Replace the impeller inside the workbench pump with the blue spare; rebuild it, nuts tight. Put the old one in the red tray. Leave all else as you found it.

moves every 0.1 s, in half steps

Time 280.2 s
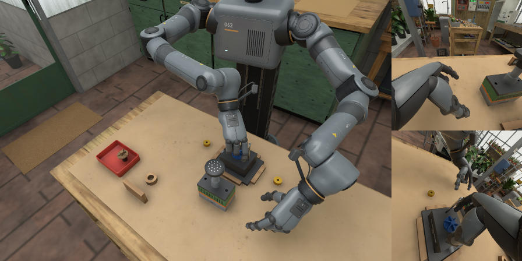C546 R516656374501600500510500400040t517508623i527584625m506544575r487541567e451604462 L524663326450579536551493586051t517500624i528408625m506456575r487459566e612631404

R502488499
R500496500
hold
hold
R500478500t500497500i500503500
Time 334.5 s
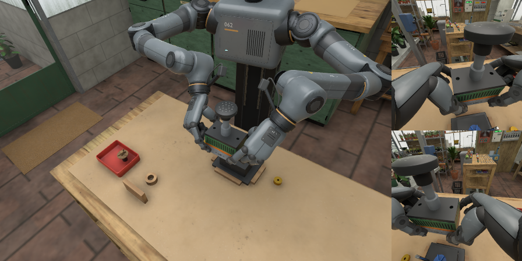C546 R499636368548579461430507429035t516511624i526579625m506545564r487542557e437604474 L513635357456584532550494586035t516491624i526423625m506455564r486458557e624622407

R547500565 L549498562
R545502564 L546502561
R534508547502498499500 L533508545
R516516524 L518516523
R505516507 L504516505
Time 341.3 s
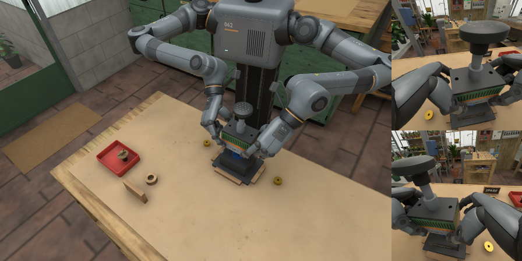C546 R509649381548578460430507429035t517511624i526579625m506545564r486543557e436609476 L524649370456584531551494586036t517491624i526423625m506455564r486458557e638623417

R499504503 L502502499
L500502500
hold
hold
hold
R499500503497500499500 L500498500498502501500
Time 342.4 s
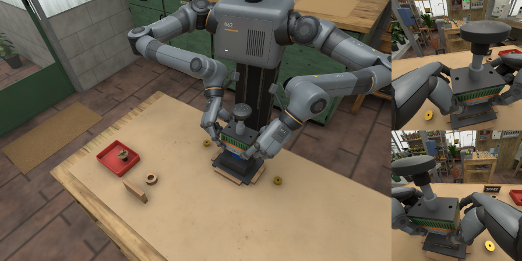C546 R509651381549577459430507429035t517511624i526579625m506545564r486543557e436610477 L524651370457585531552495586036t517492624i526423625m506455564r486458557e638624418

hold
L500500500
hold
hold
R499504503 L500504500
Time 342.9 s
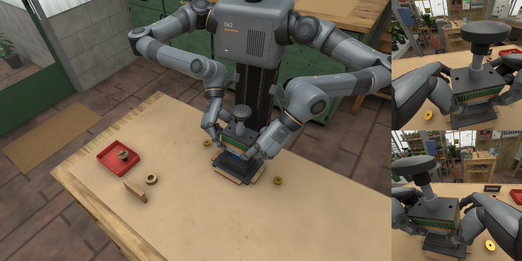C546 R509652381549577459430507429035t517511624i526579625m506545564r486543557e436610477 L524651370457585531551495586036t517492624i526424625m506455564r486458557e638624418

R499510503 L500510500
R499512503 L500512500
R499512503 L502514499
R501514502500500500500 L502514499
R501512502 L502510499
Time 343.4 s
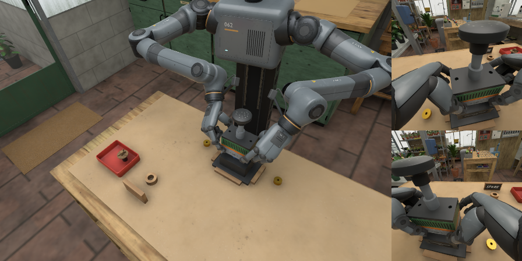C546 R509656381549577459430507429035t517511624i526579625m506545564r486543557e436612477 L524655370457585531552495586036t517492624i526424625m506455564r486458557e638626418

R499506503 L502504499
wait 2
L500498500
R499500503
R499504503 L500504500
R499510503 L500508500
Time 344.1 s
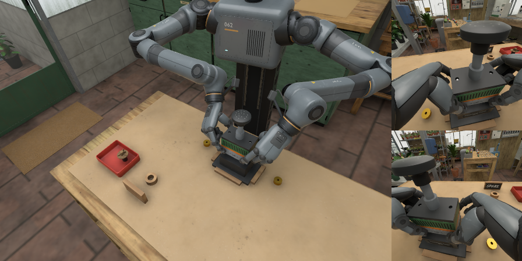C546 R509657381549577459430507429035t517511624i526579625m506545564r486543557e436613477 L524656370457585531551495586036t517492624i526424625m506455564r486458557e638626418

R499512503 L502510499
R499510503 L502510499t502480498i499517497
R499508503 L502510499
R499508503 L502510499
R499506503
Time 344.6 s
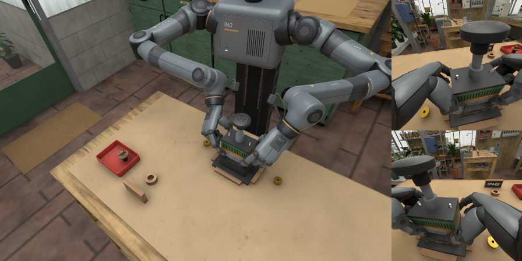C546 R509660381549577459430507429035t517511624i526579625m506545564r486543557e436614477 L524659370457585531551495586036t517491624i526423625m506455564r486458557e638628419

hold
hold
R499500503500502500500t501509500i499490499 L502502499t501490500i500509499
Rt499500500i500499500 Lt500501500i500501500
Rt500499500i500501500 L504500499i500499500
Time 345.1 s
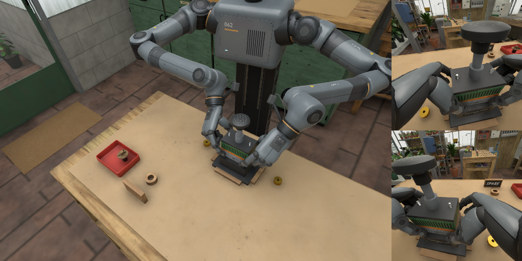C546 R509660381549577459429507430036t517510624i527580625m506545564r486543557e436614477 L524659370457585531551495586037t517492624i526423625m506455564r486458557e638628419

R495500504t500499500i500501500 L506500498t500501500i500499500
R482498514501500502500t500498500i500501500 L516500491504500505500t500501500i500498500
R468496528503500503500t500497500i500502500 L531498481510500509500t500502500i500498500
R453502544508500503500t500495500i501505500m500499504r500499504 L553500466509498507500t500504500i501492500m500501504r500501504
R441508558510502504500t500498500m500500506r500499505 L572506454505498502500t500502500i501491500m500501507r500502506e524472516
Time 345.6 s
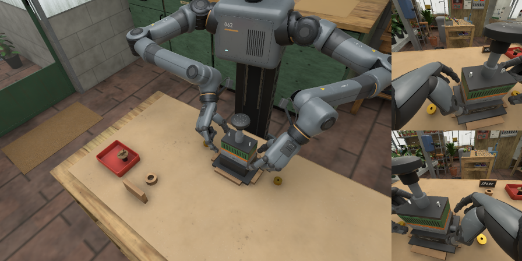C546 R502660387547579461429507430042t517506624i527583625m506545565r486543558e431612483 L531660365453581534551493586042t517495624i527418625m506456565r487458557e641626421

R435514564510502504500m500500506r500499505 L581512449503498497500t500499500i501495500m500501507r500502507
R439514563510502504500m500500506r500499505 L580514447501498491500m500500506r500501505
R451514550509502505500t500501500m500499505r500499504 L564512455498498490500i500501500m500500504r500500504
R466510533r500499503 L544508470
R483504517503500501500m500500502r500499502 L524506484499498496500
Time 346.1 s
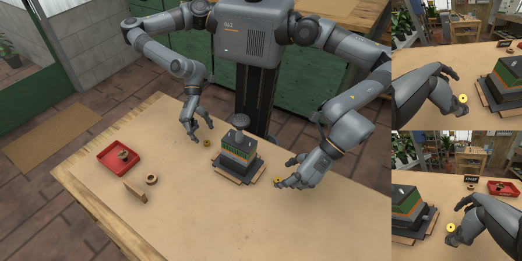C546 R488664402543583466427510432043t517506624i527586625m506544574r487541565e424609499 L549663353457583534549490586043t517495624i527413625m506457574r487460566e645621424

R496500506m500500501 Lm500500501
R500500500 L500498500
L500498500
hold
hold
R504508499t500503500i500495500 L497510503t500496500i500503500
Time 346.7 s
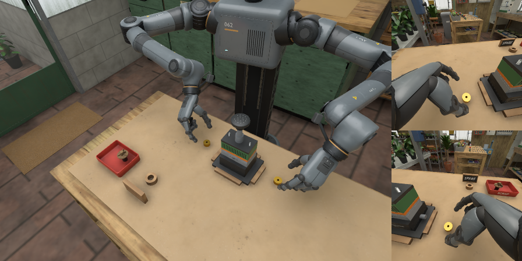C546 R487664403543584466427510432043t517506624i527586625m506544575r487540566e423608500 L550663352457584534549490587043t517495624i527413625m506457575r487460566e645621424

R507518495 L494520507
R509524494i500495500 L491526510i500503500
R507524495t500502500i500495500 L491526510t500497500i500503500
R509524494t500502500i500495500 L493526509i500504500
R508524493t500502500i500495500 L493526509t500498500i500504500
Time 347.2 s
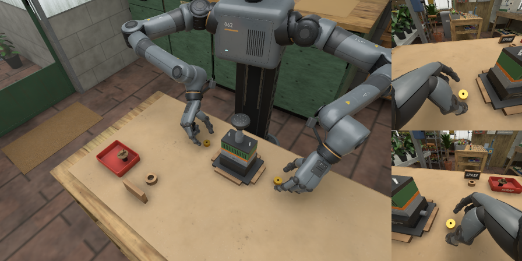C546 R489670401543584467428510432035t517509624i526578625m506544575r487540566e425612497 L548670354457584534549490587036t517490624i527418625m506457575r487460566e645624424

R507522495t500503500i500495500 L493524509t500497500i500504500
R507520495t500503500i500495500 L494520507i500505500
R504512499t500504500i500495500 L495512504t500497500i500505500
Rt499504500i499495500 Lt499497500i499506500
Rt499504500i499495500 L501500502t499496500i499506500
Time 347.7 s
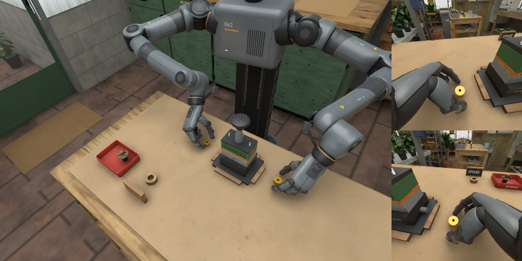C546 R490674401543584467428510432027t517514624i526570625m506544575r487540566e426614495 L547674356457584534549490587028t517486624i526425625m506457575r487460566e644626425

Rt500505500i500495500 Lt500496500i500507500
Rt500505500i499495500 Lt500496500i499507500
Rt500505500i499495500 Lt500496500i499507500
Rt500505500i500494500 Lt500495500i499507500
R500500500t500505500i499494500 Lt500495500i499507500
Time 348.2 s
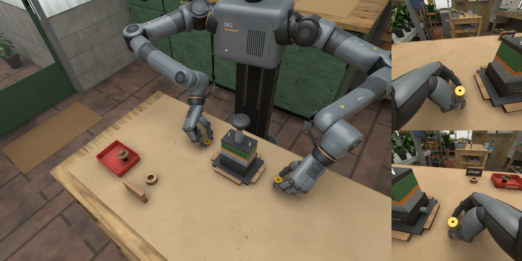C546 R490674401543584466427510432016t517521624i525563625m506544575r487540566e425614495 L547674356457584534549490587017t517480624i525436626m506457575r487460566e644626425

Rt500506500i499494500 Lt500495500i499508499
Rt500501500i500497500 Lt500495500i499508499
Rt501505499i500494498m500500499 Lt500498500i499504499
Rt501510498i499490496m500500497r500500497 Lt501493498i500507497m500500499r500500499
Rt501514497i499488495 Lt501488497i499511495m500500497r500500497
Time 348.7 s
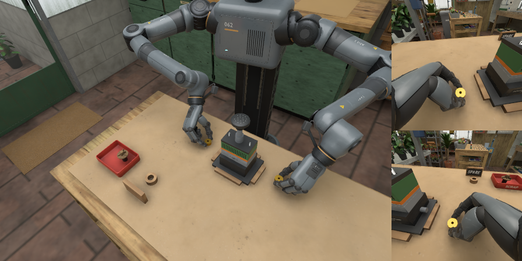C546 R490674401543584466427510432012t517523624i525559625m506544574r487540566e426614495 L547674356457584534549490587012t516477624i525442625m506457575r487460566e644626425

R500496500m500500497r500500497 L500498500t502486497i499512495
R500480500t502515497i499488496m500500497r500500497 L500480500m500500497r500500497
R500460500m500500497r500500497 L498460501m500500497r500500497
R501436502m500500497r500500497 L498434501m500500497
R501418502 L498416501m500500497r500500497
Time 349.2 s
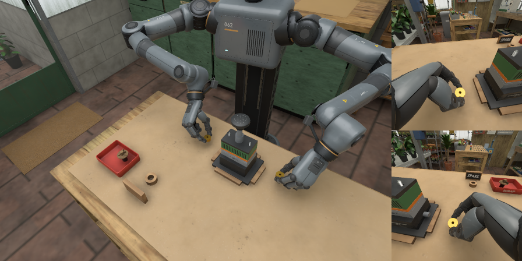C546 R490666400543584466427510432010t515525624i525559625m506544569r487540561e425611496 L547666356457584534548490587010t516476623i524442625m506456570r487459561e645622424

R505410496t504513497i499486495m500500497r500501497 L493406505
R510410487 L485410510m500500497r500499497e499462492
R522416474m500500497 L470416516e493470488
R535428463502500499500r500501499 L458426523m500500497r500499498e486478482
R543444451 L445442530
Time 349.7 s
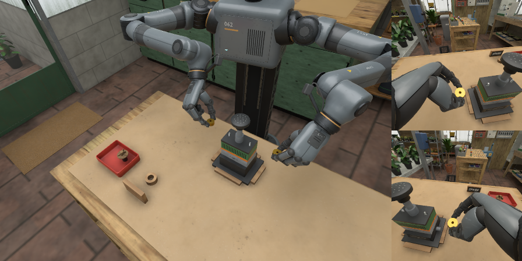C546 R495643395543584467427511432010t516525624i525559625m506544565r487541557e428601489 L541642359458584533549490587010t516476623i524442625m506456565r487458557e644613421

R548462447m500501499r500501499 L441462534503500501500
R542480455 L447482530m500499499r500499499
R531498470 L464500523
R516504487 L482502514
hold
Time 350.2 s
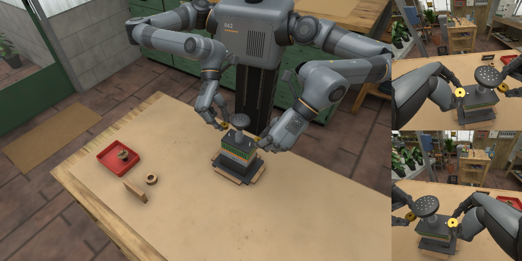C546 R505639385543584467427511432011t516525624i525559625m506545564r486542557e435600477 L530638366458584534549489587011t516476623i524442625m506455564r486457556e639615417

hold
L500500500
hold
hold
L500500500
R499500498 L500500500
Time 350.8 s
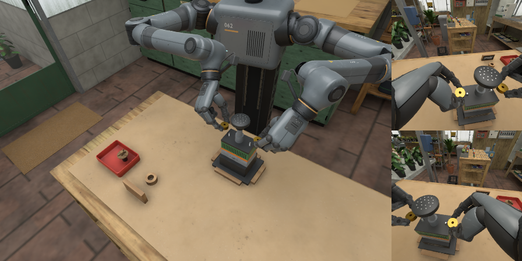C546 R504639385543584467427511432011t516525624i525559625m506545564r486542557e435601477 L529638366457584534549489587011t516476623i524442625m506455564r486457556e639615417

hold
hold
hold
R509500490 L488500507t504487497i499511496
R518500480 L475502514
R516500481 L477504513
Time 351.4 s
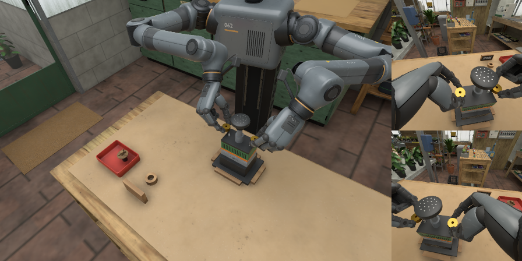C546 R506639383543584467427511432011t516525624i525559625m506545564r486542557e437601475 L527638368457584534549489587011t517476623i525442625m506455564r486457556e638616416

R510500487 L484504509
R507502495 L491502506
R502502499 L497502503
R500504500 L500504500
R500506500 L500506500
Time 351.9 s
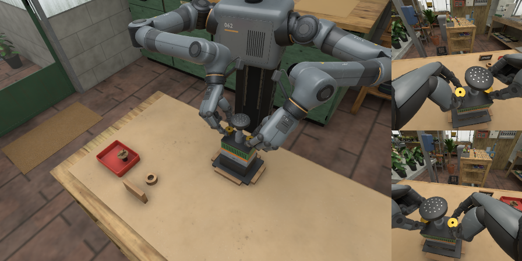C546 R508640381543584467427511432011t516525624i525559625m506545564r486542557e439601473 L525639369457584534549489587011t517476623i525442625m506455564r486457556e637617415

R500506500 L500506500
R501506502 L501508502
hold
hold
hold
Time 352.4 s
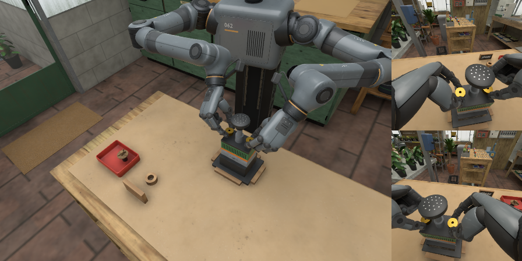C546 R508641381543584467427511432011t516525624i525559625m506545564r486542557e439602473 L525641369457584534549489587011t517476623i525442625m506455564r486457556e637618415

R500502500t502507499i499493498 L500500500t501494499i499506498
Rt499500500i500499500 Lt500499500i500501500
Rt500499500i500501500 L500502500t500501500i500499500
R501500502t500498500i500501500 Lt500502500i500499500
R504502511i500502500 L503502497i500498500
